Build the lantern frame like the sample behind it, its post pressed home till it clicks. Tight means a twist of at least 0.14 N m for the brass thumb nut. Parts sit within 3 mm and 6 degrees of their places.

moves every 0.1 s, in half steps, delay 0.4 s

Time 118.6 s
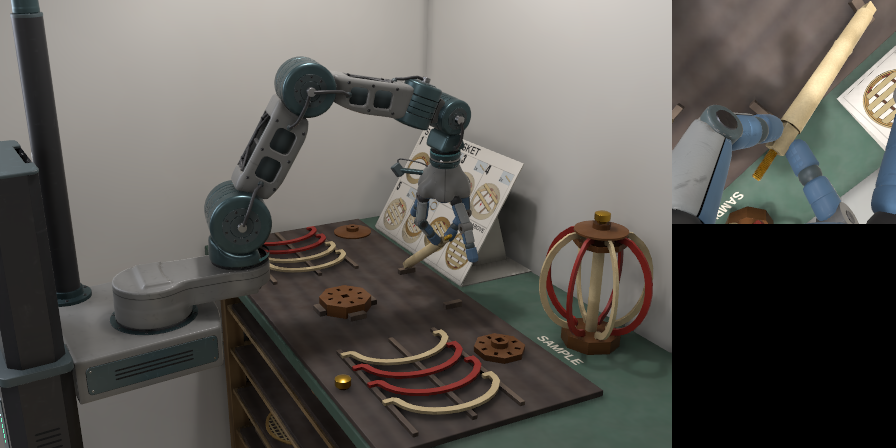C520 R556649635502599512591493540010t500486657i611500648m500515657r389500648e489567606

R475466529499500496500
R480474522501500496500
R486484517
R488486518500500498500
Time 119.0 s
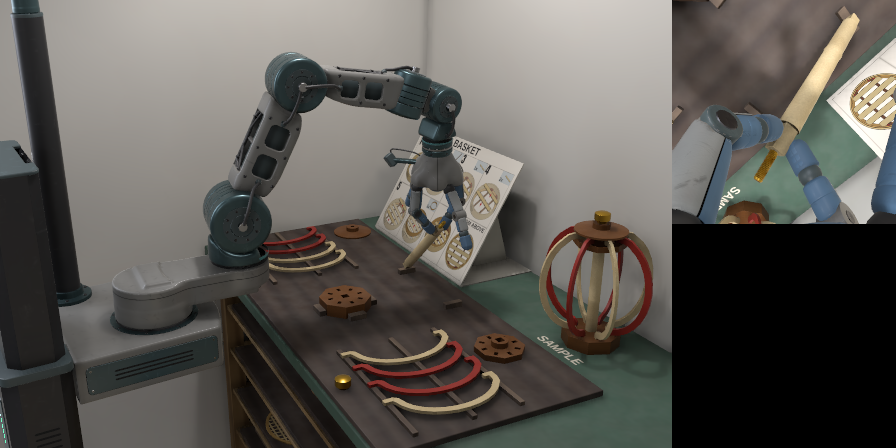C520 R553643639505599511591491540010t500486657i611500648m500515657r389500648e484565607

R485484521499500498500
R477478529499500496500
R471476536499500494500
R474480533
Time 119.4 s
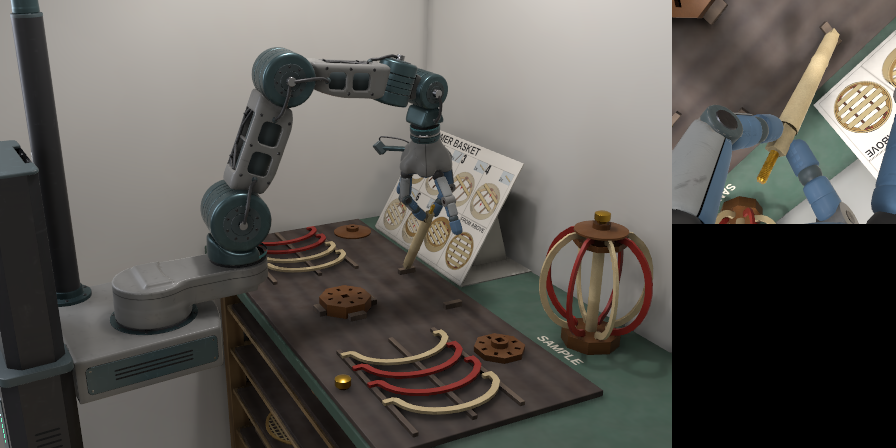C520 R550639643507599512591489540010t500486657i611500648m500515657r389500648e480563608

R480486526499500498500
R488490518
R487492520499500498500
R481490528499500496500
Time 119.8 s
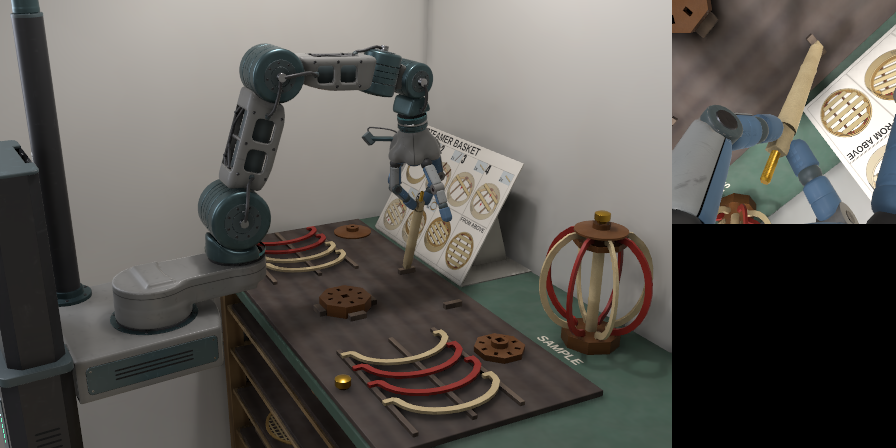C520 R545635650510599511590486540010t500486657i611500648m500515657r389500648e475562610

R475488537499500496500
R475488537499500498500
R481492530499500498500
R487496522499500498500
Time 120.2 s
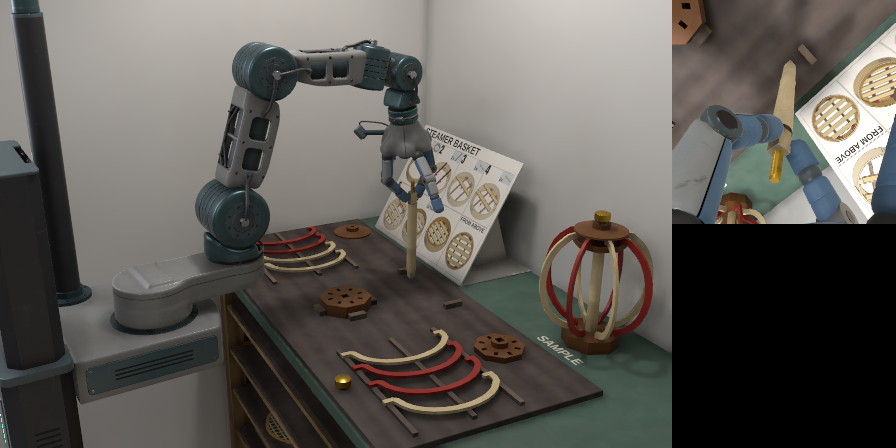C520 R542633654512599510590485540010t500486657i611500648m500515657r389500648e472561612

R488494516
R485492513499494498500
R479488510499490496500
R478486499499486496500
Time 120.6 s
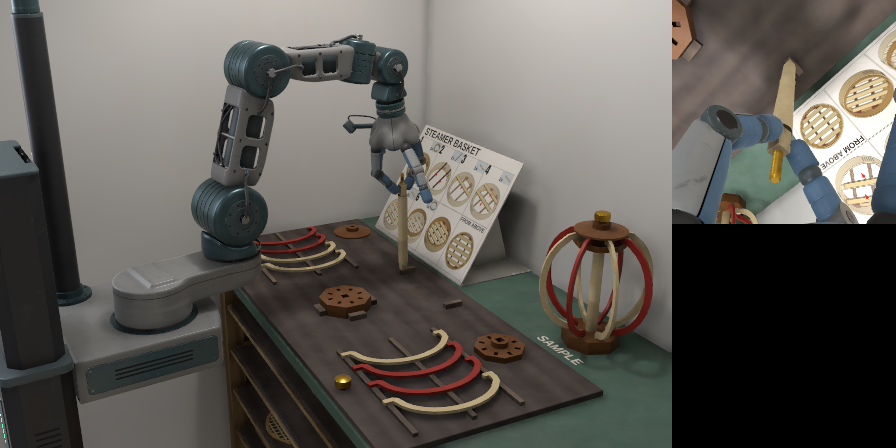C520 R537631661514599509590483540010t500486657i611500648m500515657r389500648e468561616

R482488490500484498500
R489490487500486500500
R491492486499486498500
R486490480499480498500
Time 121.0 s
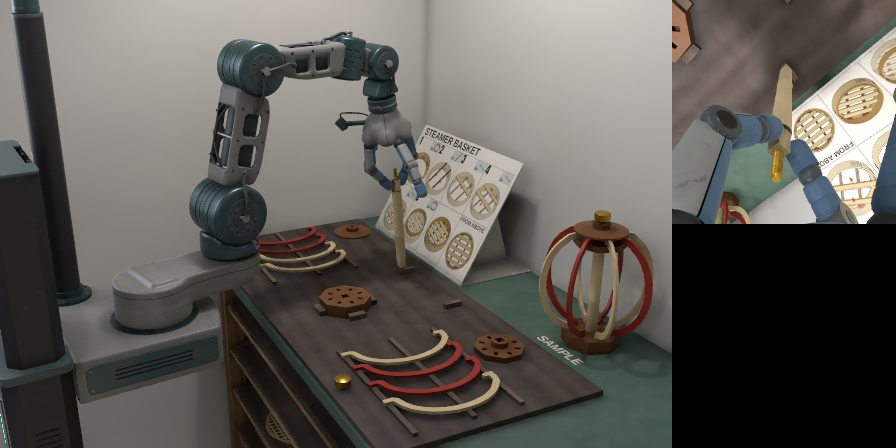C520 R534629664516598509588482545010t500486657i611500648m500515657r389500648e465560617

R478490470497470497500
R472490461493454496500
R467492457489442495500
R464494453487434495500
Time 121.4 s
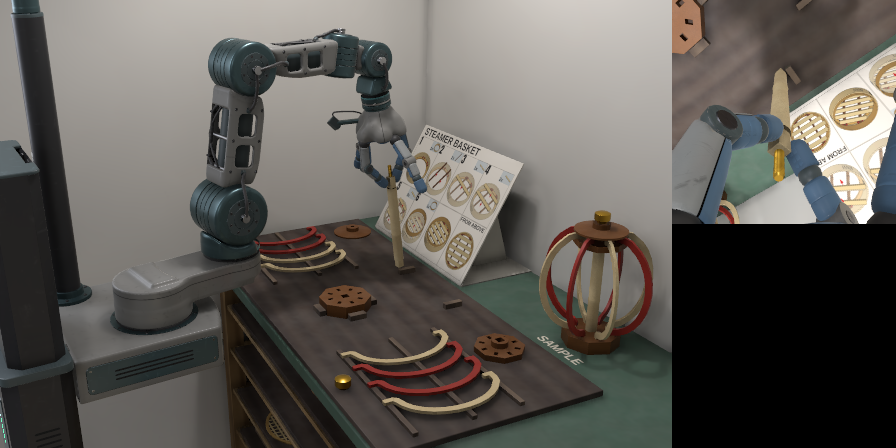C520 R531627661517598510581480555010t500486657i611500648m500515657r389500648e462559613

R462496450487430495500
R462498450486430497500
R464498451484430496500
R464498451484428496500
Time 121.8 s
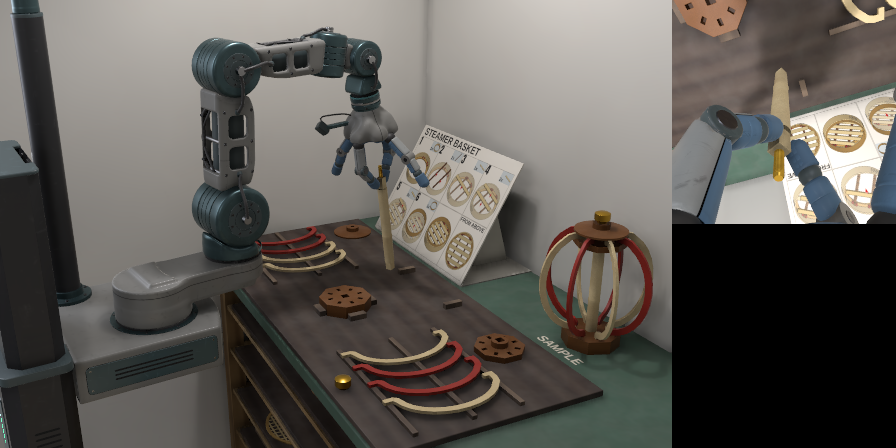C520 R525625653516598510556482581010t500486657i611500648m500515657r389500648e456558606

R464498453486430499500
R469498458488438499500
R474500463490450500500
R475500467492466498500
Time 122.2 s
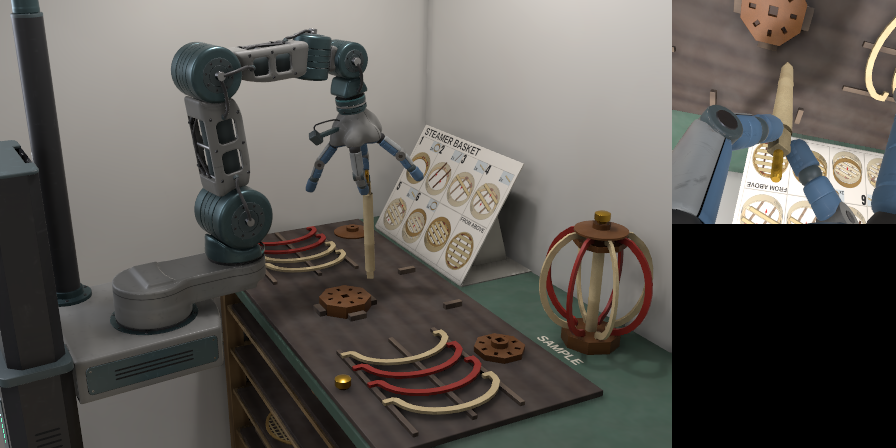C520 R516625642515599508507491599010t500486657i611500648m500515657r389500648e448559597

R478502470496480499500
R483504476
R490504483498498501500
hold
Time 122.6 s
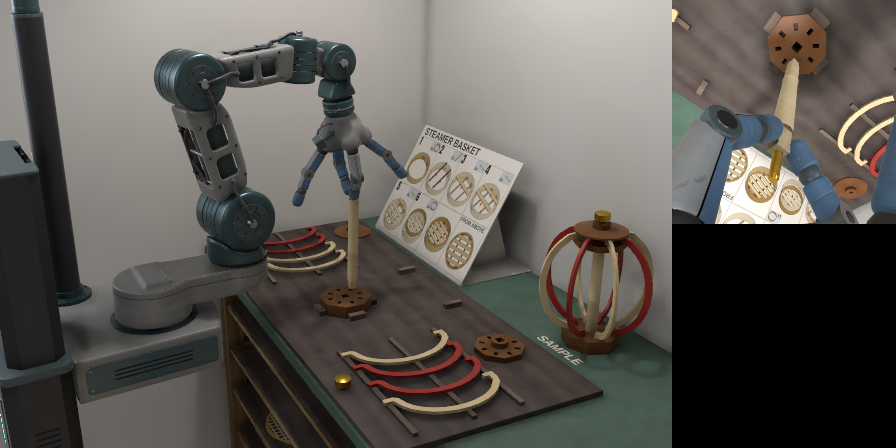C520 R509625633513599506463499593010t500486657i611500648m500515657r389500648e441561588

R498500500
hold
hold
hold
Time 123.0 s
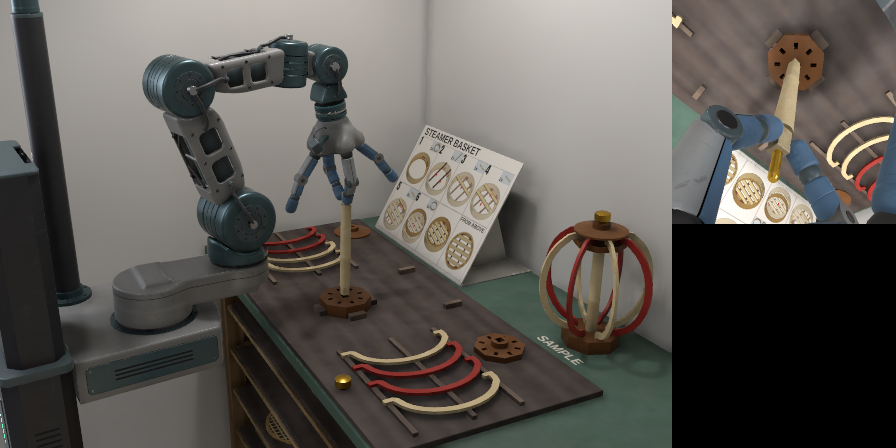C520 R506625629513599505459500591010t500486657i611500648m500515657r389500648e438562586

R500500500t500504498i501500500m500492497r499500500
R499500498502500500500t500507496i499500501m500487493r501500501
R499500498501500502500t500511494i496500503m500481490r504500503
R499500498501500502500i493500504r507500504
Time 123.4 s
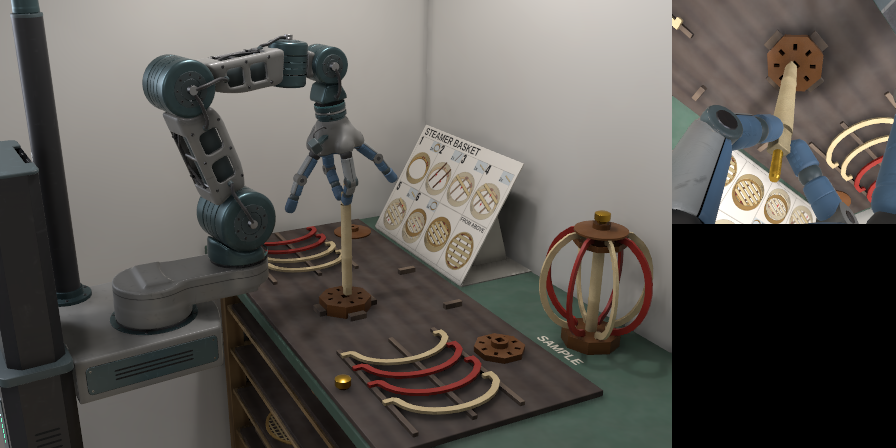C520 R506625629512599505459500591010t500486657i611500648m500515657r389500648e438562586

R497502497501500502500t500511494i493500504r507500504
R497502495501500504500i493500504r507500504
Ri494500503r506500503
R500500498501500502500i494500503r506500503
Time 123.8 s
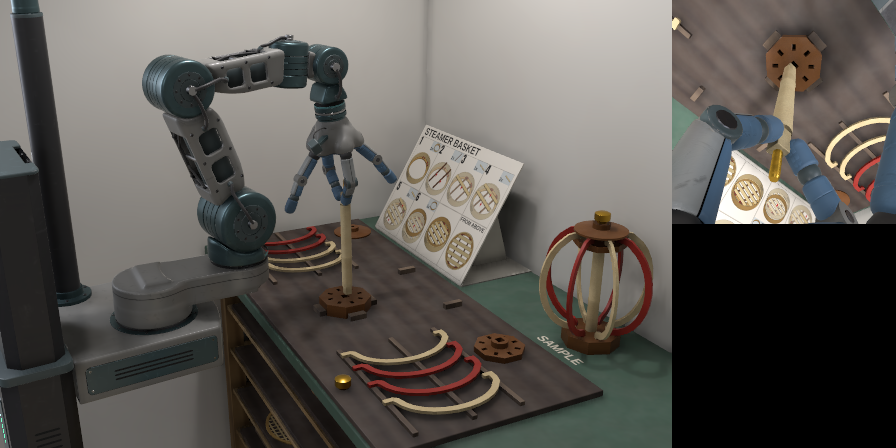C520 R506625629511599506459499591008t500486657i608500650m500514657r392500650e438562585

R498500500
hold
hold
hold
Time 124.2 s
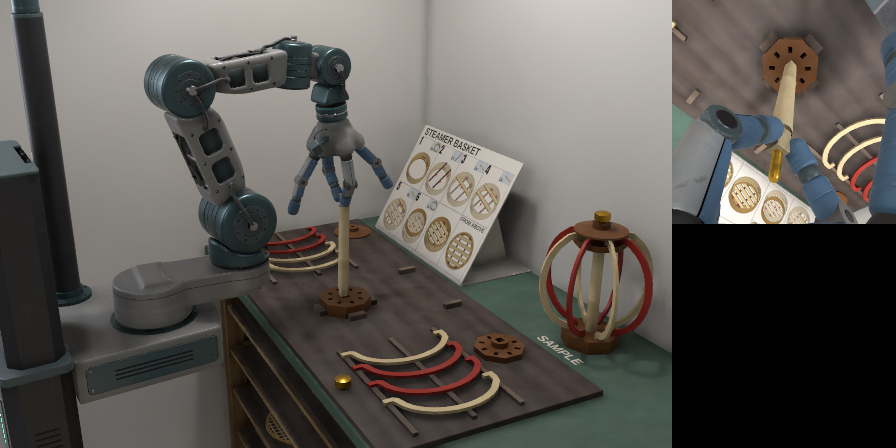C520 R506626628509599507459498591008t500486657i601500654m500514657r399500654e439562585

hold
hold
hold
hold
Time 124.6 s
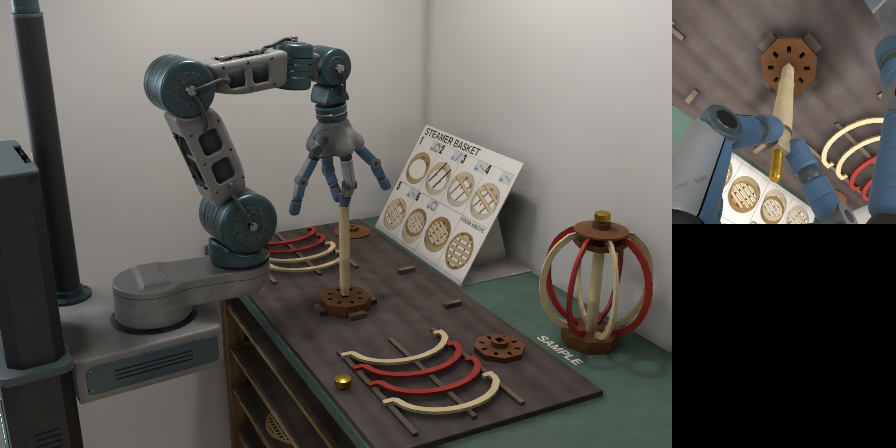C520 R505626628509599507459497591008t500486657i599500655m500514657r401500655e438562585

R500500500502500499500
R500500500503500497500i499500501m500482490r501500501
hold
R498500500502500499500
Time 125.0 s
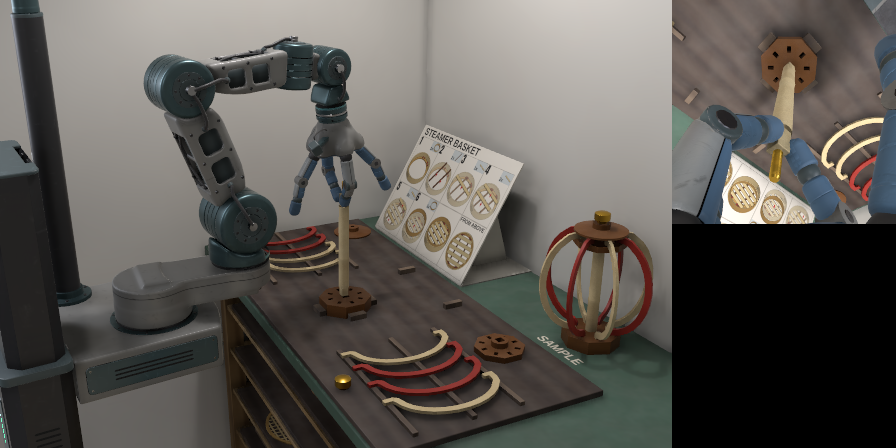C520 R505626628509599507459497591008t500486657i599500655m500514657r401500655e438562585

R500500500502500499500
R500498498
hold
hold
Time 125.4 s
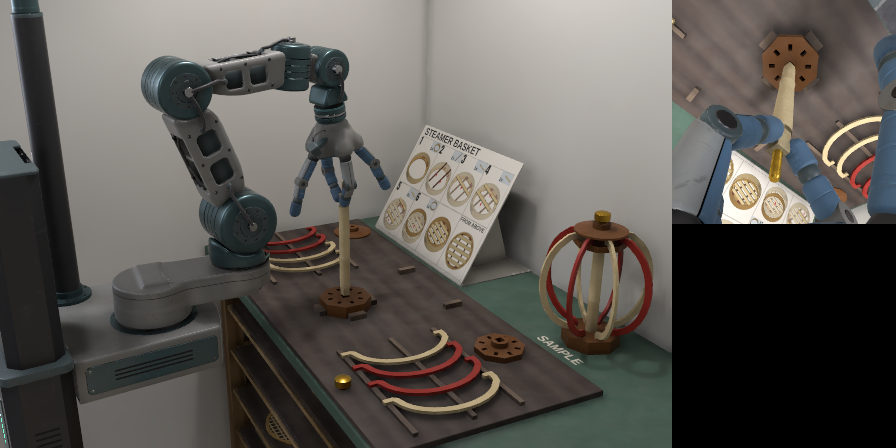C520 R505626628511599509459496591008t500486657i598500656m500514657r402500656e437563584

hold
hold
hold
hold
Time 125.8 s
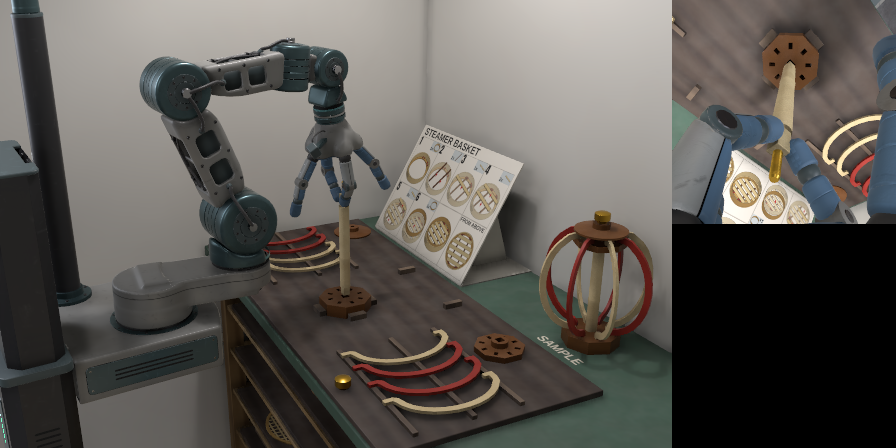C520 R505626628511599509459496591008t500486657i598500656m500514657r402500656e437563584

hold
hold
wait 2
R499502498
R499506498
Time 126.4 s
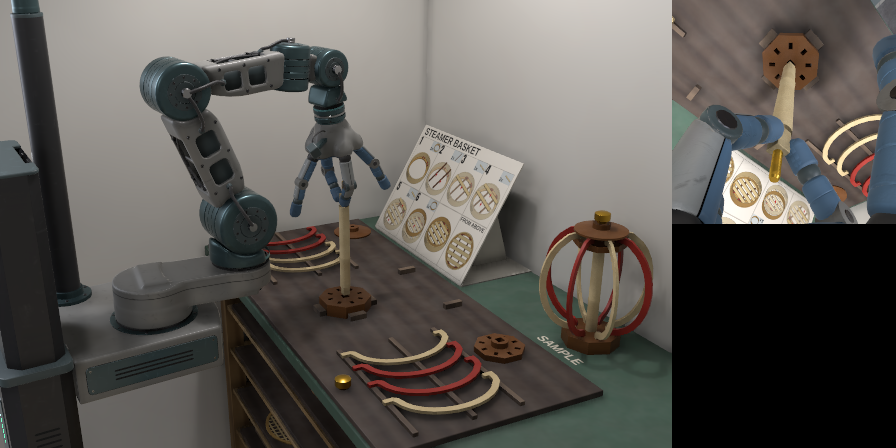C520 R505626628511599509459496591008t500486657i598500656m500514657r402500656e437563584

R500508500
R500510500
R500510500
R500510500
R500510500
R500510500
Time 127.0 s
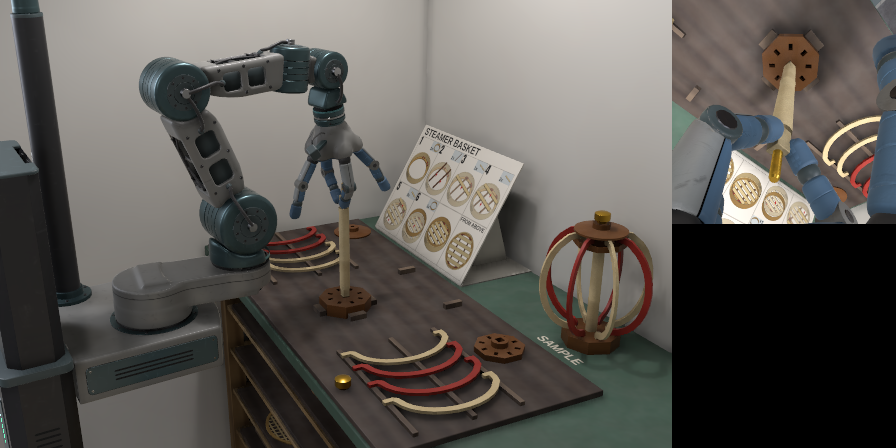C520 R505627628511599509459496591008t500486657i598500656m500514657r402500656e437563584

R500506500
R500502500
hold
hold
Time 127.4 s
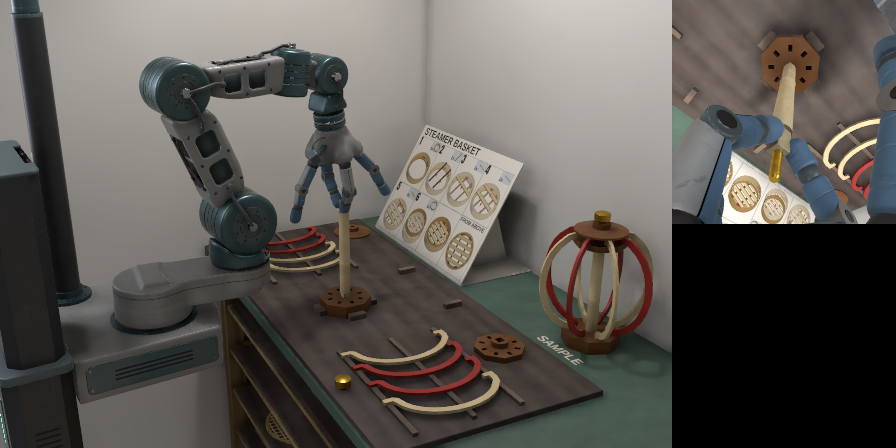C520 R505630628511599509459496591008t500486657i598500656m500514657r402500656e437563584

Rt500518490i502500499m500471480r498500499
Rt500527482m500459466
R500502500t500528480i501500499m500458463r499500499
R500506500t500528480
R500508500i499500500r501500500
R500510500i499500501r501500501
R498510500
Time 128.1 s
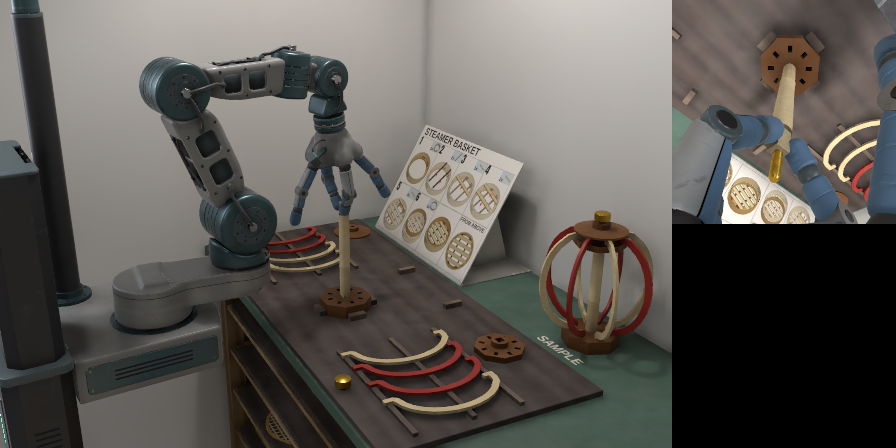C520 R505630628511599509459496591007t500487657i599500655m500513656r401500655e437563584

R498514500
R500518500
R500520500
R499520498t500528480i499500500m500459465r501500500
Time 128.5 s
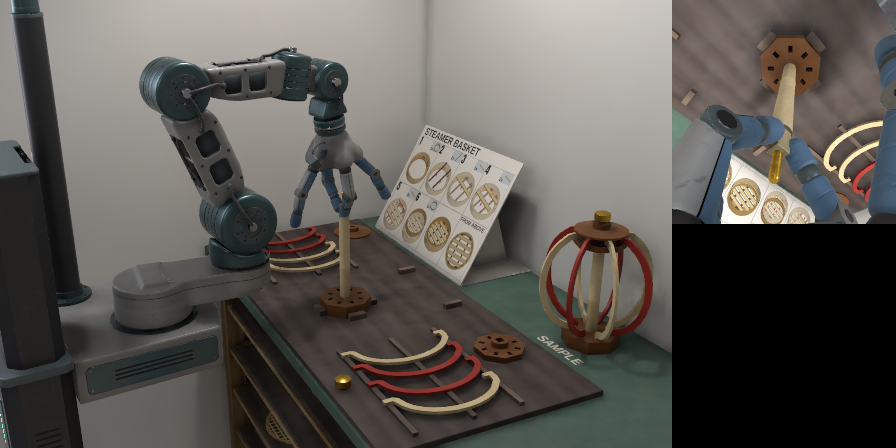C520 R505631628511599510459496591006t500487656i598500655m500513656r402500655e437563584

hold
hold
R499510498t500521487m500467476
R499500498t500507496m500488493
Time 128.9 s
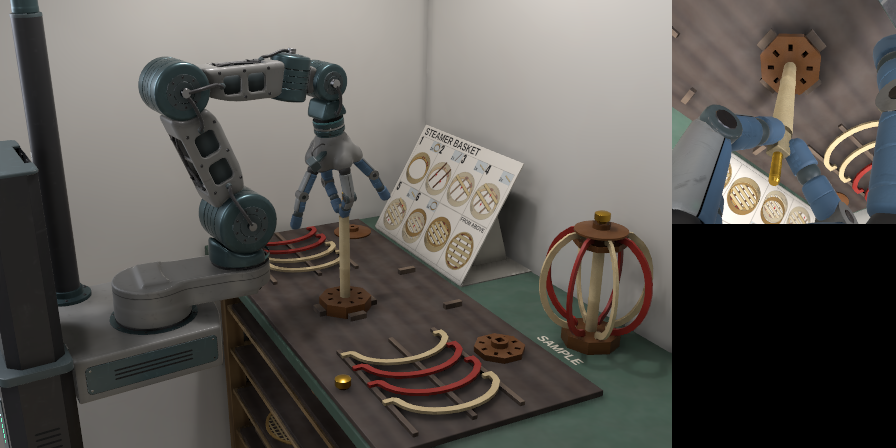C520 R505632628512599510459496591006t500488655i598500656m500513656r402500656e437563584

R500488498t500499500m500501500
R500474498t500497500m500503500
R502448500498500501500t500495500m500504500
R505432503495500503500t500482501i512500494m500517500r488500494
R512442503493502504500i515500492m500516500r485500492
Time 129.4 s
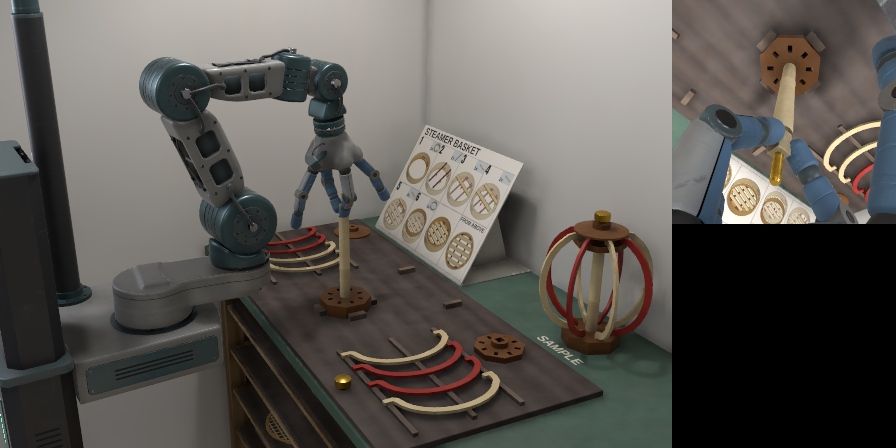C520 R505631628511599509459496591009t500486656i597500656m500515657r403500656e437563584

R519462498495506505500t500489501i515500491m500512500r485500491
R534490487497516505500i514500490r486500490
R550514471497526505500t500499501i513500490r487500490
R567538458499534506500i510500492r490500492
